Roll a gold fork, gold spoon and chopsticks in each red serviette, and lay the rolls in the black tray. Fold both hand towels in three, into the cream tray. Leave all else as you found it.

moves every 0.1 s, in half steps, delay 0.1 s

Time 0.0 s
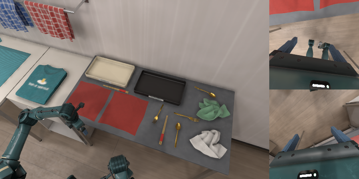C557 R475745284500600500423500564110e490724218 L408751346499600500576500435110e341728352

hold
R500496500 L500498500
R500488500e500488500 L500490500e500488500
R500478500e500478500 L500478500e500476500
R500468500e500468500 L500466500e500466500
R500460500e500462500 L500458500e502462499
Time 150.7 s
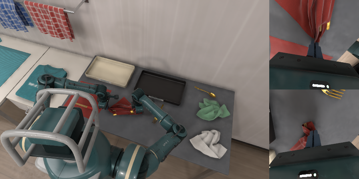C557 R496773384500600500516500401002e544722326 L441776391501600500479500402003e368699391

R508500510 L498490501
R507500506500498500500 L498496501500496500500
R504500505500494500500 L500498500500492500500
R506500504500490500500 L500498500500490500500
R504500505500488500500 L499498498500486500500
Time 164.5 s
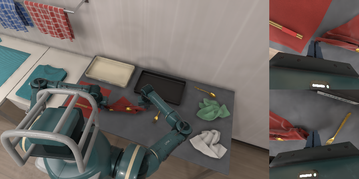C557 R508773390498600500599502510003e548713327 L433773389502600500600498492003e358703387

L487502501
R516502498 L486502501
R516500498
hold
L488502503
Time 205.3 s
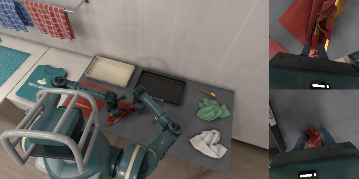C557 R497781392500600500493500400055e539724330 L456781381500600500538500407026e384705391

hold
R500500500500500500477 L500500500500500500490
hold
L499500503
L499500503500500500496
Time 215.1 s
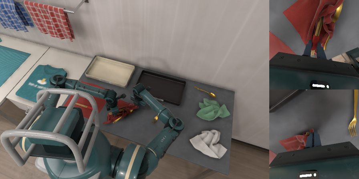C557 R496775394500600500586500449003e540717333 L455776381500600500538500407017e383702392

R498500501500464500500
R499500503500464500500
R501500502500466500500
R500500500500468500500
R498498501498468501500
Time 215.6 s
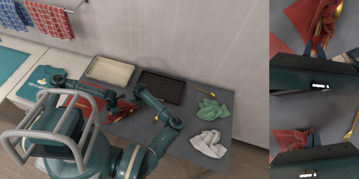C557 R496775394500600500598500480003e541715333 L455776381500600500537500407017e383702392

R498498501498470501500
R496500501500472500500
R496500500501474502500
R496500500501478502500
R495498498499486503500
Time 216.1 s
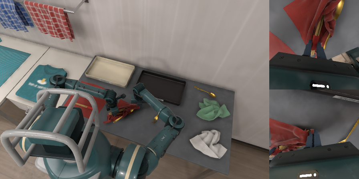C557 R497775394500600500600500506003e541714334 L455776381500600500537500407017e383702392

R495498498498494501500
hold
hold
R496500500 L501500502
R497500499 L496500500
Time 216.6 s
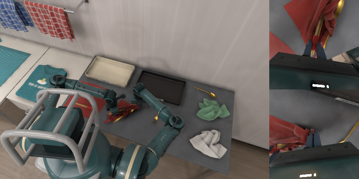C557 R497775395501600500599499510003e541714334 L455776381500600500537500407017e383702392

R499500498 L493500498
R502500499 L493500498
R503500501
hold
hold
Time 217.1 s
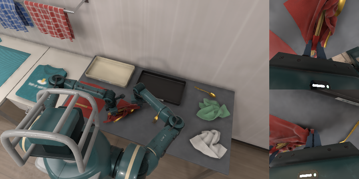C557 R497775394500600500599500510003e541714334 L454776381500600500538500407017e382702392

hold
L497500499
R503500501 L493500498
R504500500 L490500497
R504500500 L493500498
L497500499
hold
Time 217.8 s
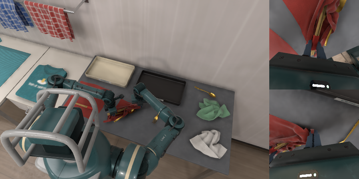C557 R497775395500600500599500510003e541714334 L452776380500600500538500407017e380702392

hold
R503500501 L497500497
L492500497
R503500501 L490500497
R503500501 L493500498
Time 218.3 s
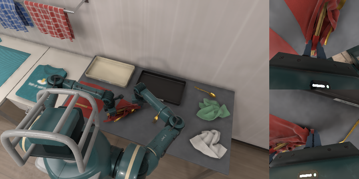C557 R498775395500600500599500510003e541714334 L451776380500600500537500407017e379702392

hold
hold
hold
R503498501 L496500500
L493500498
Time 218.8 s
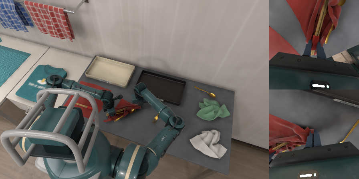C557 R498775395500600500599500510003e541714334 L450776380500600500538500407017e378702392

R504500500 L492500497
L493500498
L496500500
R500500500
hold
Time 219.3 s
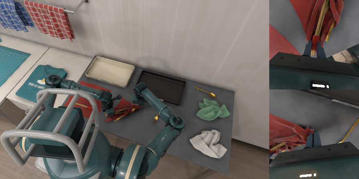C557 R499775395500600500599500510003e541713333 L449776379500600500537500407017e377701392

hold
R503500501 L497500499
L493500498
R503500501 L490500497
R503500501 L492500497
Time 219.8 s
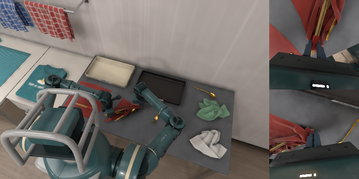C557 R499775395500600500599500510003e541713333 L448776379500600500538500407017e376701392

hold
hold
hold
R502500499 L497500499
R503500501 L493500498
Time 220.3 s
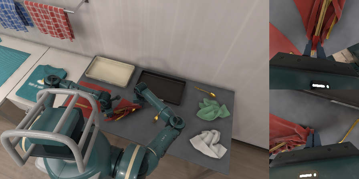C557 R500775395500600500599500510003e541713333 L447776378500600500538500407017e375701391

R503500501 L491500499
R503500501 L493500498
hold
hold
hold
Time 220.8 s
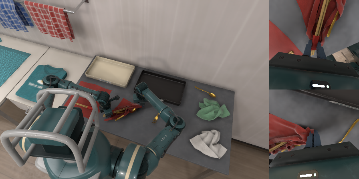C557 R500775396500600500599500510003e542713333 L445776378500600500538500407017e374701391

L492498497
L485498495
L481498495
L478496494
L476496492
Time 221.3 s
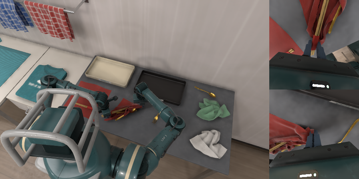C557 R500775396500600500599500510003e542713333 L442776377500600500538500407017e371701391

L475498491
L473498491
L473496491
L473496491
L473496491e476492494
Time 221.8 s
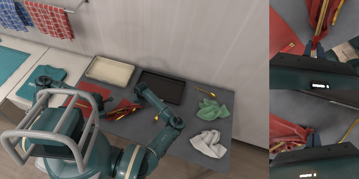C557 R500775396500600500599500510003e542713333 L434774374500600500538500407017e363700389

L476498492e474490495
L477498492e481492495
L478498494
L480498493
L483498496
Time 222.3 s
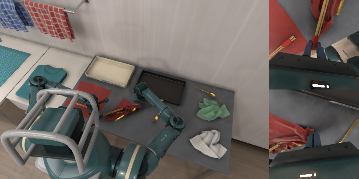C557 R500775396500600500599500510003e542713333 L428774372500600500538500407017e358698388

L488498496
L493498498
hold
hold
hold
L495480510500510500500
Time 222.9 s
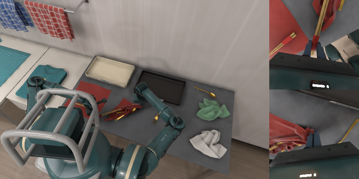C557 R500775396500600500599500510003e542713333 L426773372500600500538500407017e355698387

L489462521500518500500
L486458529500520500500
L488466535500520500500
L492480544500520500500
L493494554502522499500
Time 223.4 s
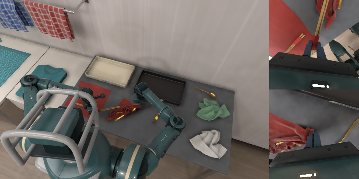C557 R500775396500600500599500510003e542713333 L423765380500600500520500402017e350692385

L496500566504522499500
L500500577504522499500
L504500587504524499500e513492506
L508500591506524500500e516490509
R500500500 L508500596508524499500e523498510
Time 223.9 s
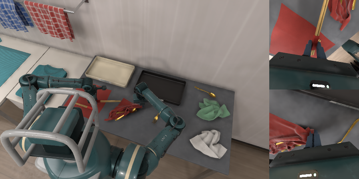C557 R500775396500600500599500510003e542713333 L423765399501600502500502400017e350691385

L508500598508522499500e526502511
L509500595506522500500e529498512
L510502591506520500500
L510500584506518500500
L508500576506516500500
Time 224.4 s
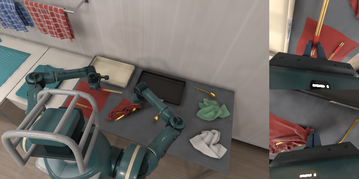C557 R500775396500600500599500510003e542714333 L425765427503600508479508403017e359691389

L508504564504514500500
L505508552504510499500
L505516541502508499500
L504526533503506501500
L502538523503504501500
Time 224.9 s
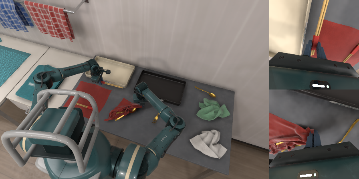C557 R500775396500600500599500510003e542714333 L427768440504599509470510405017e366694391

L500544517500504500500e520516501
L499540509500502500500
L501532504
L500528500
L500518500
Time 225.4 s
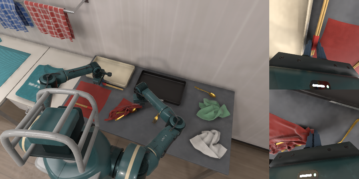C557 R500775396500600500599500510003e542713333 L427778443503599510468510406017e371699391

L502510499
hold
L500500500
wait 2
L500504500
L500508500500500500515
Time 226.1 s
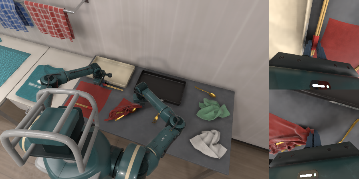C557 R500775396500600500599500510003e542713333 L427780443504599510468510406017e371700391

L500506500500500500508
hold
hold
hold
hold
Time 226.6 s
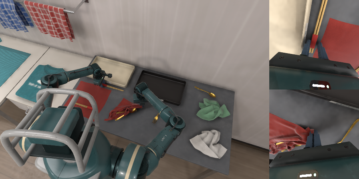C557 R500775396500600500599500510003e542713333 L427781443504599510468510406025e372701391

L499480498
L499462496
L499450496
L498450494
L498456494
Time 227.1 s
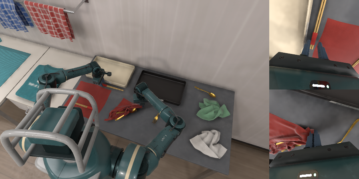C557 R500775396500600500599500510003e542713333 L427774443504599510468511406025e369697391

L499468492
L503482486500498500500
L506494476497494499500
L514498464497490499500e493490498
L522498453497486499503e496488500
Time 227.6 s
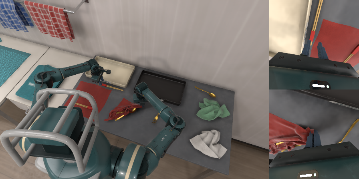C557 R500775396500600500599500510003e542713333 L427767438504599509471510405025e366693391

L530498441496480500500
L536500432496476500500
L544498425496474500500
L545500418496472500500
L547500413494468500500
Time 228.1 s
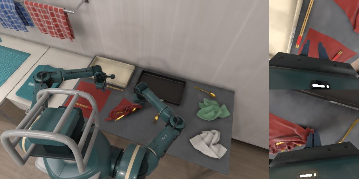C557 R500775396500600500599500510003e542713333 L436766423503600508489508401028e367692391

L549500412494466500503e530498505
L551500411494466500500e539500506
L550500414496466500500e541502505
L549502416496466500500e545508504
L547500422496468500500e548506503
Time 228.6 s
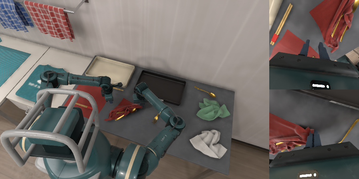C557 R500775396500600500599500510003e542713333 L451766396501600504523503403031e379693393

L541500428496470500500
L536500434496470500503
L530500445496474501500
L523500459496478501500
L513500478
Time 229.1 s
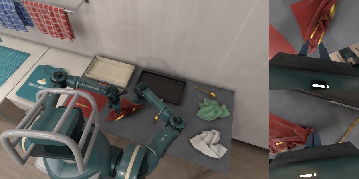C557 R500775396500600500599500510003e542713333 L461766380500600501546501411034e388695393

L503500492500496500500
L500500500
hold
hold
hold
L507514495499502498492
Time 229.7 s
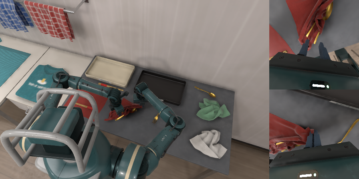C557 R500775396500600500599500510003e542713333 L462766377500600500551500414034e390695393

L513528490500504500487
L515536490500506500500
L513534490
L507532495
L501528497
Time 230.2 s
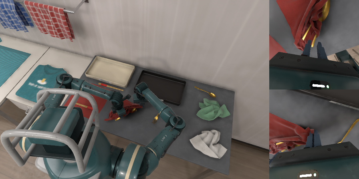C557 R500775396500600500599500510003e542713333 L465773375500600500549500413021e394700392

L500526500
L500524500
L500520500
L500516500e508500499
Le506498500
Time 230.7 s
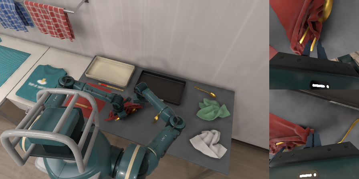C557 R500775396500600500599500510003e542713333 L465780375500600500549500413021e395704391

L501502502
hold
hold
L500500500500500500487
hold
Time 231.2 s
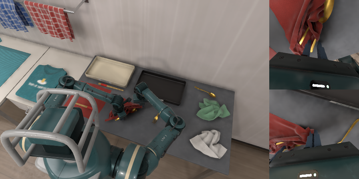C557 R500775396500600500599500510003e542713333 L465781375500600500549500413021e395703391

hold
hold
L500500500500500500495
L501500502500500500495
hold
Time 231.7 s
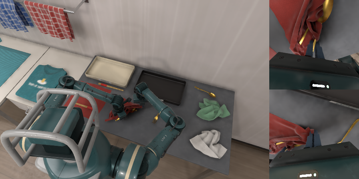C557 R500775396500600500599500510003e542713333 L465781375500600500549500413009e395703391

hold
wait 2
L497496499
L497490499
L497486499
L497484499
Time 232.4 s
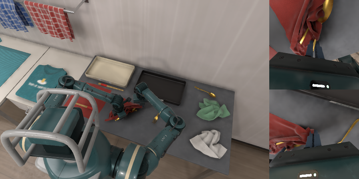C557 R500775396500600500599500510003e542713333 L465779375500600500549500413008e394702391

L497486499
L498490501
L500494500
hold
hold
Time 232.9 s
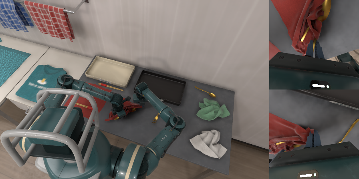C557 R500775396500600500599500510003e542713333 L465777375500600500549500413008e394701392

hold
R500496500500490500500 L497500499
R497490499500478500500
R497488499500476500500 L496500500
R497488499500476500500 L495500498
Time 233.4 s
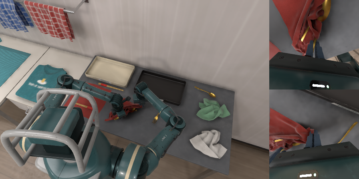C557 R500774395500600500598500520003e542713333 L464777375500600500549500413008e394701392

R499490498500478500500 L495500498
R499492498500480500500 L497500497
R497494499500488500500
hold
hold
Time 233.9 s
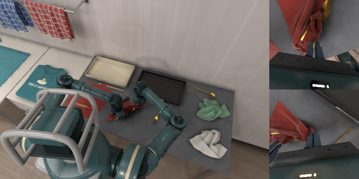C557 R499772395500600500593500536003e542711333 L464777374500600500549500413008e393701392

hold
R503500501 L497500499
L495500498
R503500503 L494500496
R503500503 L494500496
R503500501
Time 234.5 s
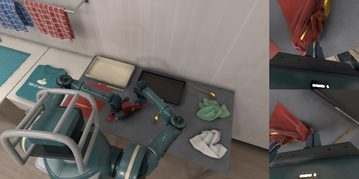C557 R500772396500600500593500535003e542711333 L463777373500600500549500413008e392701392

hold
hold
hold
L497498499
R503500501 L495498498
L495500498
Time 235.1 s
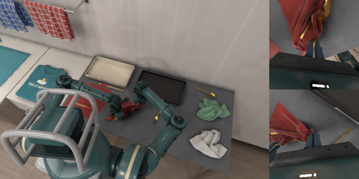C557 R500772396500600500593500535003e542711333 L462777373500600500549500413008e392701392

R503500503 L495500498
hold
hold
hold
R502500499 L497500497
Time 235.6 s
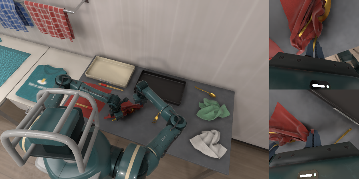C557 R501772396500600500594500535003e542711333 L461777373500600500549500413008e391701392

R503500501 L494500496
R504500500 L494500496
R503498501 L495500498
R503498501
hold
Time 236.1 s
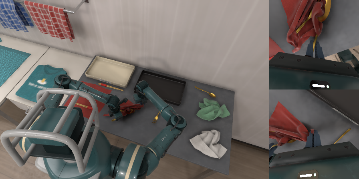C557 R501772396500600500594500535003e543711333 L460777372500600500549500413008e390701392

hold
L497500499
R503500501 L495500498
R503500503 L492500497
R503500503 L494500496
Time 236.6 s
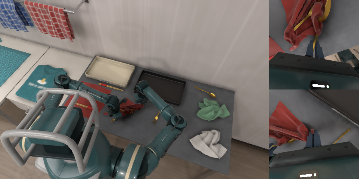C557 R502772396500600500594500535003e543711333 L459777372501600500549500413008e389701392

hold
R502500499
hold
hold
L497500499
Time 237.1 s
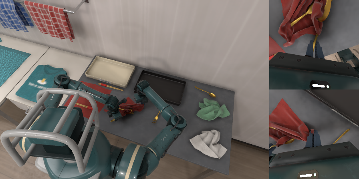C557 R502772397500600500594500535003e543711333 L459777371501600500549500413008e389701392

R503500501 L494500496
R503500503 L492500497
R503500503 L494500496
hold
L497500499
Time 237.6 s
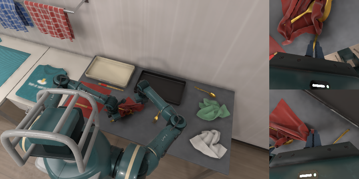C557 R503772397500600500594500535003e543711333 L458777370501600500549500413008e388701392

L498500501
hold
hold
R503498501 L497500499
R504498500 L494500496
R504500500 L492500497
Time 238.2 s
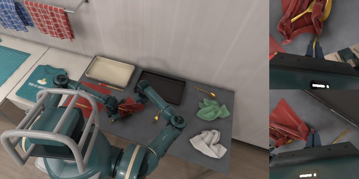C557 R503772397500600500594500535003e543711333 L457777370501600500549500413008e387701392

R504500500 L492500497
hold
hold
hold
R503500503 L495502498
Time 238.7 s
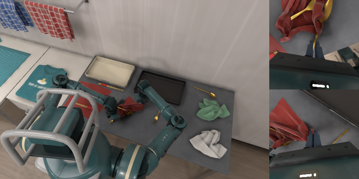C557 R503772397500600500594500535003e543711333 L456776370501600500549500413008e386701392

L494502496
R503498503 L494500496
R505498502 L492500497
hold
hold
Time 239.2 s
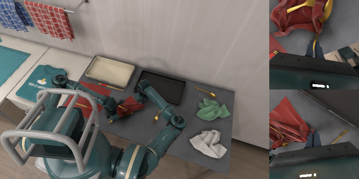C557 R504772398500600500594500535003e543710333 L455777369501600500548500413008e386701392

hold
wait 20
R504500500 L497500497
R505500502 L494500496
R508500503 L492502497
R508498503 L492502497
